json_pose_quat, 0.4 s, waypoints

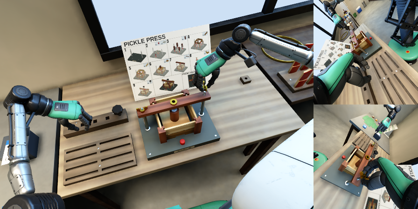R 516 -62 217, 0 0 -100, 0 100 0, 11, tips 15 34 124, 23 61 125, 6 59 126, -10 43 56, -22 42 51. L 490 425 197, 0 0 -100, 2 100 0, 19, tips 15 -30 125, 24 -64 125, 7 -64 125, -9 -40 66, -22 -39 59. Base. Camera 70 182 796, 59 -6 -81, -24 -97 -10
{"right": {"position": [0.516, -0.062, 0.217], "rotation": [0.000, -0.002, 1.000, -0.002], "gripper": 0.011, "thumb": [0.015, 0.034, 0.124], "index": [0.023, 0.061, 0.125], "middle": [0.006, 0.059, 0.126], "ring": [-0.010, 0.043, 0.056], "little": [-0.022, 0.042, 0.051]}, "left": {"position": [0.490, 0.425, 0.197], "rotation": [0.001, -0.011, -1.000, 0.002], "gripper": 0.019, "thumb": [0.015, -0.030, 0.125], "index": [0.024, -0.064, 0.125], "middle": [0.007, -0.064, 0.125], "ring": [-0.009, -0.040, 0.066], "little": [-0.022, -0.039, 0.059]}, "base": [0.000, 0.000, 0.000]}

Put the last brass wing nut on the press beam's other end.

{"right": {"position": [0.515, -0.064, 0.211], "rotation": [-0.001, -0.002, 1.000, -0.003], "gripper": 0.000, "thumb": [0.015, 0.044, 0.121], "index": [0.023, 0.057, 0.124], "middle": [0.006, 0.055, 0.124], "ring": [-0.010, 0.043, 0.055], "little": [-0.021, 0.041, 0.051]}, "left": {"position": [0.490, 0.424, 0.197], "thumb": [0.015, -0.030, 0.124], "index": [0.024, -0.063, 0.125], "little": [-0.021, -0.039, 0.059]}}
